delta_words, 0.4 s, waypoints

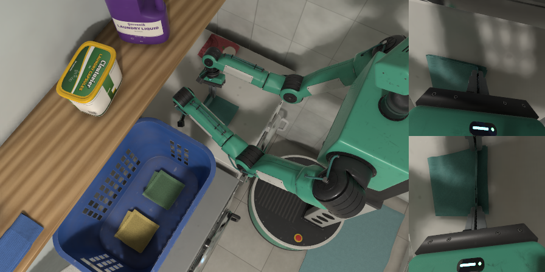R 16 1370 749, 2 93 -36, -90 18 41, 3. L -63 1369 629, 20 98 3, -86 16 49, 3. Base. Camera 1403, -2 93 36, 100 2 0

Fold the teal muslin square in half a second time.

R left 2 down 6 away 4 tipnear 1 cw 1 tipright 2 close 3 L left 4 down 8 near 1 tipnear 1 tipright 2 close 3 B500500500
